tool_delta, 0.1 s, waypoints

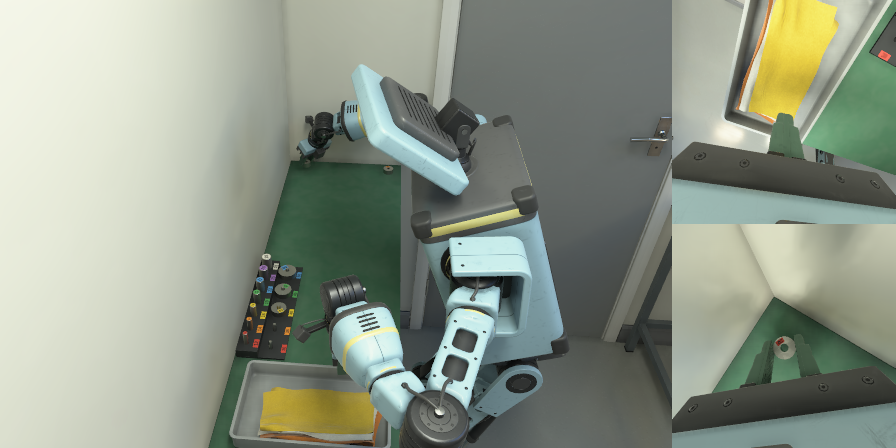R -110 1109 1843, -33 86 39, 77 1 64, 29. L 10 996 815, 0 100 0, -8 0 100, 0. Base. Camera 1148, 0 60 80, 100 0 0

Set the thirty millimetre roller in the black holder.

R493489468500500500471 L500500500500500500500 B500500500
